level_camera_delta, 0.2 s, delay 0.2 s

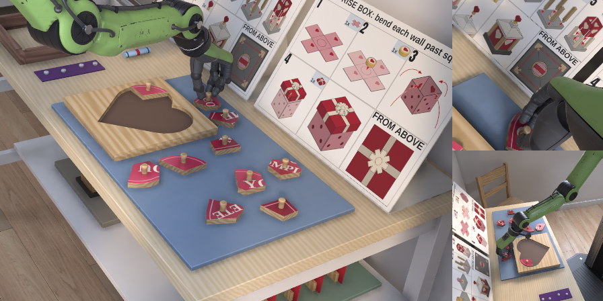R 26 754 1399, 0 100 0, 70 0 72, 15, tips 15 32 124, 24 62 125, 6 62 125, -10 40 66. Base. Camera 795, 5 54 84, 100 -9 0

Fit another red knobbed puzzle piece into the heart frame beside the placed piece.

R504500499500501500494t500504500i500496500m500496500r500500500
